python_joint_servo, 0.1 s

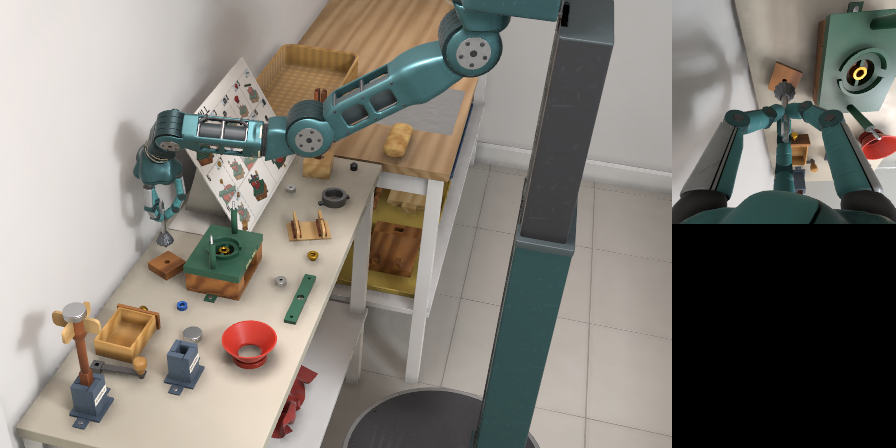R joints -15 50 44 -31 -69 -127, 669 100 152, 0 0 -100, -83 56 0, 3, tips 0 -8 152, 9 5 152, -9 5 152. Torso joints 753. Base. Camera -31 1494 1229, 18 -79 -58, -97 -25 4
arm.servo_j([-0.257, 0.878, 0.776, -0.544, -1.205, -2.209])
arm.gripper.move(0.003)
arm.move_thumb(0.000, -0.008, 0.152)
arm.move_index(0.009, 0.005, 0.152)
arm.move_middle(-0.009, 0.005, 0.152)
torso.move(0.753)
base.move(0.000, 0.000, 0.000)

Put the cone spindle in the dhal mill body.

arm.servo_j([-0.257, 0.877, 0.767, -0.546, -1.197, -2.204])
arm.gripper.move(0.019)
arm.move_thumb(0.000, 0.013, 0.137)
arm.move_index(-0.017, -0.010, 0.130)
arm.move_middle(0.017, -0.010, 0.130)
torso.move(0.776)
